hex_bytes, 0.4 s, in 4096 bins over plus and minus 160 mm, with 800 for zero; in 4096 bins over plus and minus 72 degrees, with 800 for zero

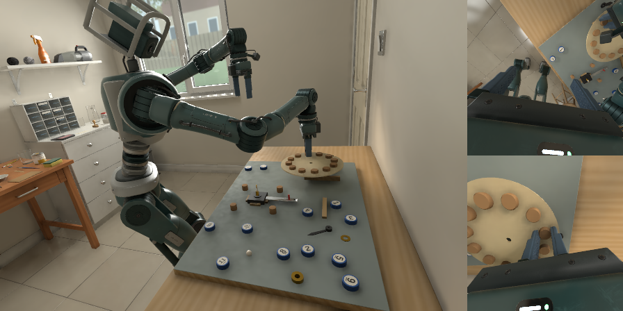R 242 361 890, 1 100 -1, 15 1 99, 23. L 22 128 1013, 0 100 0, 36 0 -93, 110. Base. Camera 453, -5 36 93, 99 13 0

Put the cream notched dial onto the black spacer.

A785307927FD8049BFFF0800800800800800800000800800800
